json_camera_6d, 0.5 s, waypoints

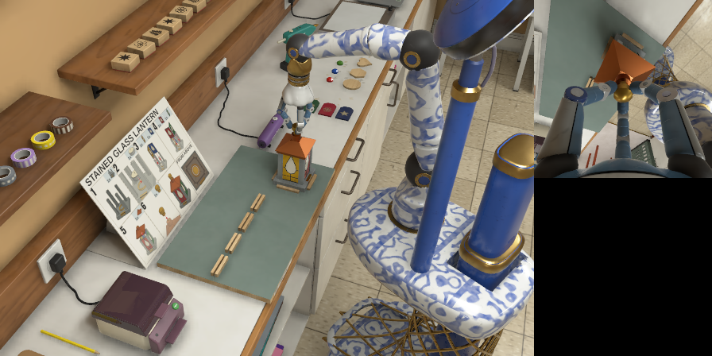R 86 -152 1721, 0 76 65, 93 24 -27, 22, tips 0 -18 146, 15 11 146, -17 10 146. Base. Camera 1230, 0 -76 -65
{"arm": {"position": [0.086, -0.152, 1.721], "rotation": [0.359, -0.605, 0.710, 0.933, 0.236, -0.271], "gripper": 0.022, "thumb": [0.000, -0.018, 0.146], "index": [0.015, 0.011, 0.146], "middle": [-0.017, 0.010, 0.146]}, "base": [0.000, 0.000, 0.000]}

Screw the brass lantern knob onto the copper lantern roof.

{"arm": {"position": [0.086, -0.152, 1.721], "rotation": [0.240, -0.630, 0.739, 0.971, 0.157, -0.181], "gripper": 0.030, "thumb": [0.000, -0.023, 0.146], "index": [0.019, 0.013, 0.147], "middle": [-0.022, 0.012, 0.147]}, "base": [0.000, 0.000, 0.000]}
